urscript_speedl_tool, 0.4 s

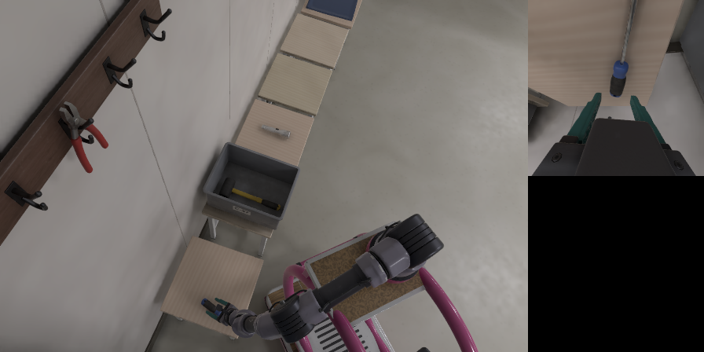R -87 1775 256, -56 74 36, -55 -1 -84, 54. Camera 2287, 7 89 45, 100 -8 0

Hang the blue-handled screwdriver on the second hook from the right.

speedl(in_tool([0.006, 0.003, 0.093, 0.07, 0.09, 0.02]), a=5)
rq_move(83)
